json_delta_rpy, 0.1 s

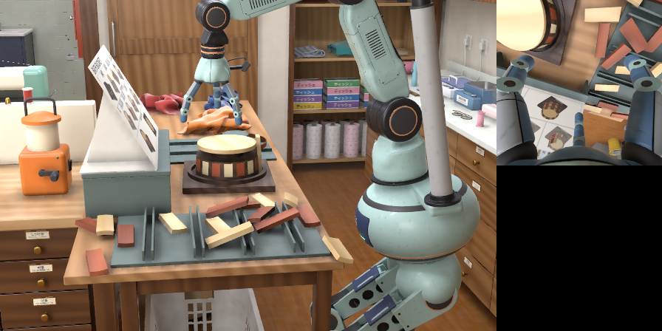R 445 66 250, 1 -10 -99, 13 99 -10, 142, tips 0 -79 146, 69 39 147, -69 39 147. Base. Camera 413 1728 633, -3 -95 -30, -100 3 0

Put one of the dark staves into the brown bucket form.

{"arm": {"position": {"x": 11.7, "y": 11.7, "z": 0.8}, "rotation": {"roll": -0.2, "pitch": -0.3, "yaw": 8.0}}}
